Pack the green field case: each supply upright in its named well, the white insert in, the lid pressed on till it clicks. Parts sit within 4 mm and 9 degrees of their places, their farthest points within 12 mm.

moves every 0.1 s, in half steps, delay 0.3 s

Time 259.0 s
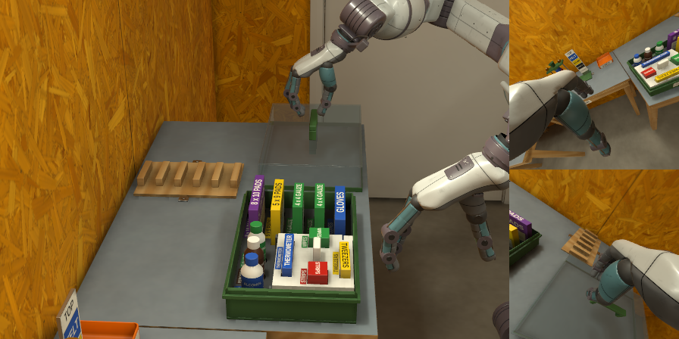C526 R532684712499600499400499510028t521534653i529583654m506583654e633646800 L566660503501600501600499504119t521514652i530370654m506370654e686656461

R507520547
R502522524
R499520510
R500512500500500500500
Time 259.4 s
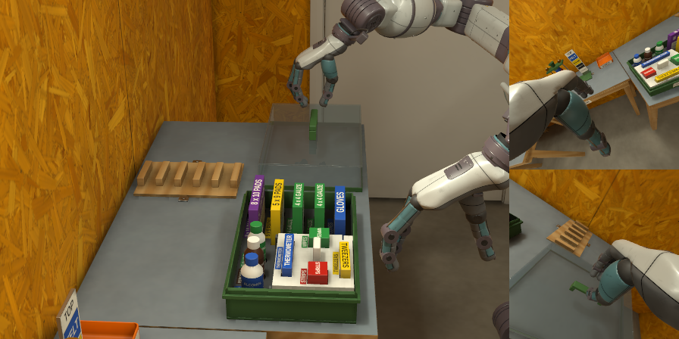C526 R535686730499600499401500511028t521534653i529583654m506583654e647653804 L566660504501600501600499504119t521514652i530370654m506370654e685656461

R500506498
R500504500
R500502500
hold
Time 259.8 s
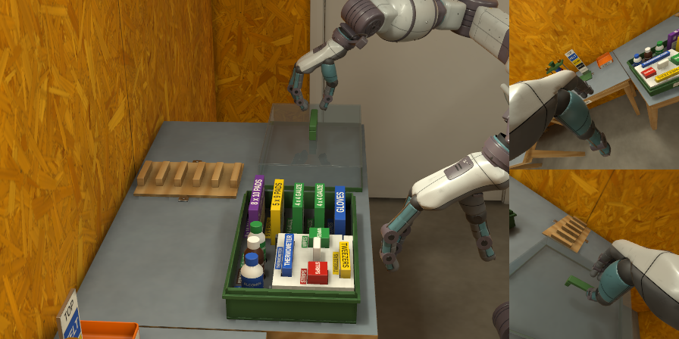C526 R535690734499600500401500511028t521534653i529583654m506583654e650655804 L566660504501600500600499504119t521514652i530370654m506370654e685656461

hold
R500512498
R500524498502498500500
R500530498
